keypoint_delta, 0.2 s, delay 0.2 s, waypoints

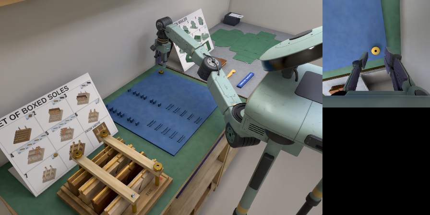R 22 747 1319, -4 100 6, -66 -7 75, 44. Base. Camera 831, 2 64 77, 100 -3 0

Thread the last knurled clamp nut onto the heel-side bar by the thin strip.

R496514506503499499502500498 B499500500
